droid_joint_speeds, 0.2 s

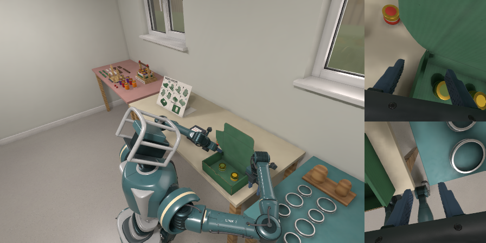R joints 89 53 -76 100 -87 105 -128, 458 -262 938, -4 0 -100, -8 -100 0, 44. L joints 89 36 -89 114 -130 83 -93, 530 105 922, 65 0 -76, 9 -99 8, 69. Torso joints 302. Base. Camera -177 -657 1829, 44 71 -55, 82 -57 -8

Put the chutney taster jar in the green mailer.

[-0.03, 0.01, -0.01, 0.01, -0.02, -0.03, 0.00, 0.60, -0.12, 0.78, 0.14, 0.13, 0.17, -0.24, -0.39, 0.37, 0.016, 0.000, 0.000, 0.00]
